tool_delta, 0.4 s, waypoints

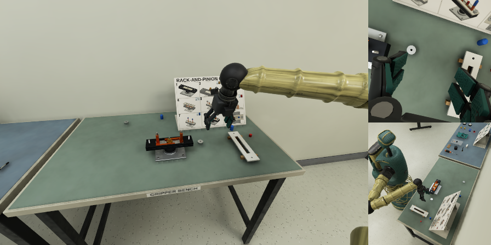R 147 345 548, -6 96 29, 99 1 17, 83. Head -14 32. Camera 487, 0 53 85, 100 0 0

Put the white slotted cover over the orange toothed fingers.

R478618526499469499500
